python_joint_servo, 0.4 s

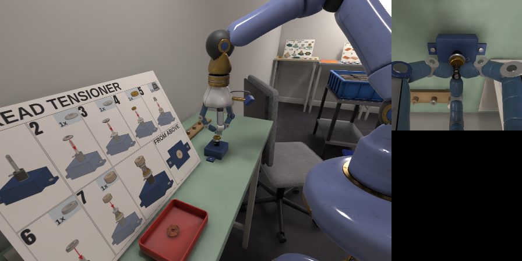R joints 71 42 72 110 -46 64 -21, 461 -128 77, 0 0 -100, 74 67 0, 10, tips 0 -14 132, 11 6 132, -11 6 132. Torso joints 508. Base. Camera 438 436 357, 14 -89 -44, -99 -15 -1
arm.servo_j([1.231, 0.737, 1.263, 1.921, -0.798, 1.114, -0.368])
arm.gripper.move(0.010)
arm.move_thumb(0.000, -0.014, 0.132)
arm.move_index(0.011, 0.006, 0.132)
arm.move_middle(-0.011, 0.006, 0.132)
torso.move(0.508)
base.move(0.000, 0.000, 0.000)

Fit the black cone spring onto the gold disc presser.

arm.servo_j([1.218, 0.747, 1.244, 1.930, -0.814, 1.093, -0.358])
arm.gripper.move(0.000)
arm.move_thumb(0.000, -0.011, 0.132)
arm.move_index(0.007, 0.005, 0.129)
arm.move_middle(-0.006, 0.003, 0.129)
